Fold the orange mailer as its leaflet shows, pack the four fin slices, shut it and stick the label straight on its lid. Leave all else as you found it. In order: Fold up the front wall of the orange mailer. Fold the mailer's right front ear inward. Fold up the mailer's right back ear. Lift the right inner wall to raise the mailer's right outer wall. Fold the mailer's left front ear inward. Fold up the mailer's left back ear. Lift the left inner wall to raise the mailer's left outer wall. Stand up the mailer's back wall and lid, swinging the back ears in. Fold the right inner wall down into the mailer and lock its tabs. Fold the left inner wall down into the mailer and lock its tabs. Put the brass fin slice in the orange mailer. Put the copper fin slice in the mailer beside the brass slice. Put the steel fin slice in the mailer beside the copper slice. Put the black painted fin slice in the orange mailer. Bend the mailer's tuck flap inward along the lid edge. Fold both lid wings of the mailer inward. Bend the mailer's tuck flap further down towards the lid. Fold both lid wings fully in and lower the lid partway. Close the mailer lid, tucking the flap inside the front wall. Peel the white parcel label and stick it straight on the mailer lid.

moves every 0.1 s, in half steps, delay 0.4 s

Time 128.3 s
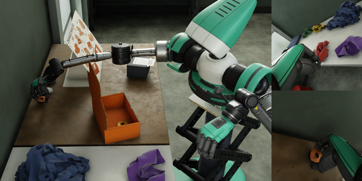C534 R384745600500600500407500537043t516518624i521575625m503577626r487569622l472571609e480702635 L555702466485598491585517550000t515456624i522446626m504450625r488449622l472447609e642719484

R604442540499496496500e526484600
R608444530498494494500
R612444517495494494500
R614446503491494491500
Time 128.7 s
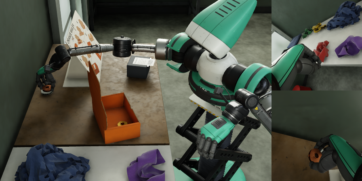C534 R394731605500600501407500536042t516518624i522574626m504576626r487568622l472570609e481699650 L555702465485598491585517550000t515456624i522446626m504450625r488449622l472447609e642719484

R615448495490492490500
R615450491490492490500
R615452488489492488500
R615454485489490488500
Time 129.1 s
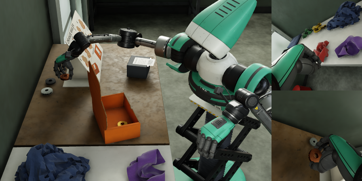C534 R416719610502600499406502533042t516518624i522574626m504576626r487568622l472570609e487696668 L555702466485598491585517550000t515456624i522446626m504450625r488449622l472447609e642720484

R614460473491486491500
R609476453495480496500
R595502430498472501500e486490478
R570528409502464506500
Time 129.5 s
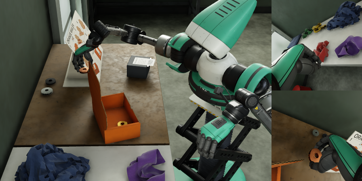C534 R440709608508599492404510527042t516518624i522574626m504576626r487568622l472570609e492695676 L555702466485598491585517550000t515456624i522446626m504450625r488449622l472447609e642720484

R552548398505460511500
R542558392508458514500
R538560393507460517500
R536560397505460516500
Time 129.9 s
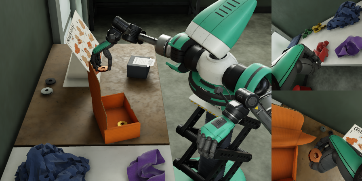C534 R463704598511599489402512513042t516518624i522574626m504576626r487568622l472570609e491693675 L555702466485598491585517550000t515456624i522446626m504450625r488449622l472447609e642720484

R526558414505466514500e483512446
R511556445503480508500
R500544473500492503500
R497524492
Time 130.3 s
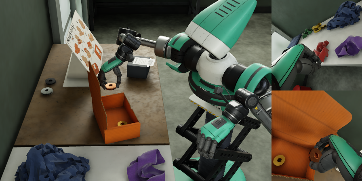C534 R471715577503600497401502485042t516518624i522574626m504576626r487568622l472570609e485695662 L555702466485598491585517550000t515456624i522446626m504450625r488449622l472447609e642720484

Rt500518496i499488497
Rt500514497i499491498m500492497
hold
Rt500516497m500493498
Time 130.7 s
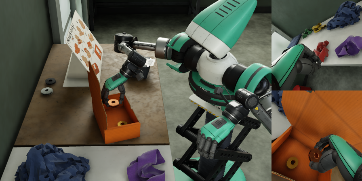C534 R474727564497600500405497468042t516518624i522574626m504576626r487568622l472570609e482698654 L555702465485598491585517550000t515456624i522446626m504450625r488449622l472447609e642719484

Rt500519497i500491499
R500498503t500521496i500490498m501493498
Rt501523496i500488498m501492498
Rt501519497i499489498
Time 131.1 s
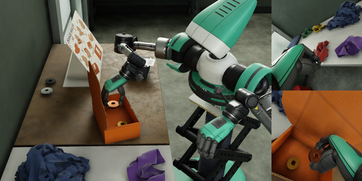C534 R474728564497600499405497468043t515516624i521573625m504575625r487568622l472570609e482698654 L555702466485598491585517550000t515456624i522446626m504450625r488449622l472447609e642719484

Rt501515497i499491498m500492498
hold
R500502500m500493498
R500522500t501517497
